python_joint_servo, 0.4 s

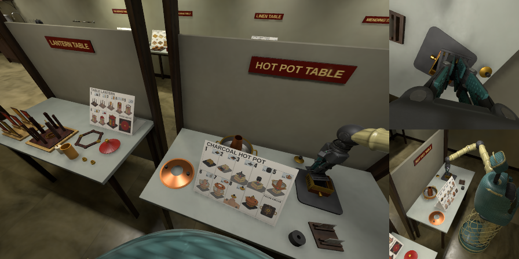R joints 118 57 38 99 -78 -61 -72, 724 -450 162, -1 1 -100, 97 24 0, 11. Torso joints 757. Base. Camera 130 23 812, 71 22 -67, 29 -96 0
arm.servo_j([2.064, 0.997, 0.660, 1.736, -1.354, -1.063, -1.251])
arm.gripper.move(0.011)
torso.move(0.757)
base.move(0.000, 0.000, 0.000)

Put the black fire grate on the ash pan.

arm.servo_j([2.059, 1.023, 0.614, 1.692, -1.351, -1.037, -1.052])
arm.gripper.move(0.000)
